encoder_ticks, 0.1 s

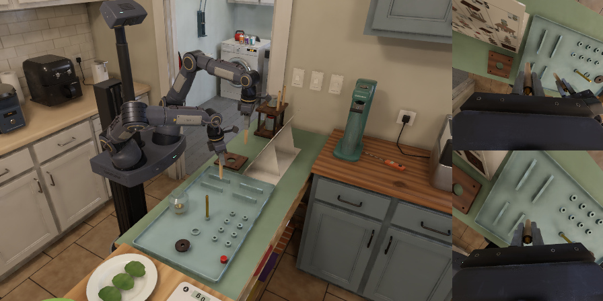R joints 5 48 47 88 -54 66 12, 515 -20 1056, 14 14 -98, 70 -71 0, 15. L joints -33 40 -32 61 0 86 22, 555 138 1177, 0 0 -100, 26 -96 0, 15. Torso joints 587. Base. Camera 1097 -1042 1817, -41 75 -51, 87 49 2
2108,2591,2584,3050,1437,2801,2184,15,1676,2503,1689,2739,2049,3028,2302,15,587,0,0,2048

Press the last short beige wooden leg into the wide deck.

2107,2591,2583,3050,1437,2802,2185,0,1677,2502,1689,2740,2049,3027,2301,0,587,0,62,2049
